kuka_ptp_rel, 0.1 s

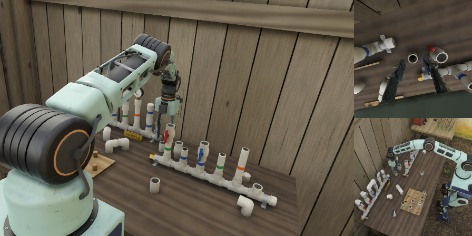R joints -4 67 15 51 -16 65 17, 685 118 78, -2 -1 -100, 1 -100 1, 54. Torso joints 394. Base. Camera -177 -302 564, 85 36 -37, 43 -89 12

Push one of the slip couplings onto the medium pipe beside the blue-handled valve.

PTP_REL {A1 -0.05, A2 0.78, A3 -0.17, A4 0.21, A5 -0.05, A6 -1.01, A7 0.07}
